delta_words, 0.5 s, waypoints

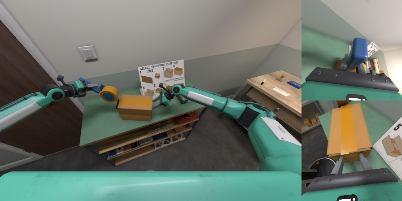R 27 570 475, -70 71 2, 3 0 100, 50. L -361 426 499, 48 46 75, 70 -71 -2, 22. Base. Head 0 48. Camera 690, 0 75 67, 100 0 0

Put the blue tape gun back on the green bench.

R right 0 tipaway 0 L right 28 up 21 near 1 tipaway 1 tipleft 8 close 22 B500500500
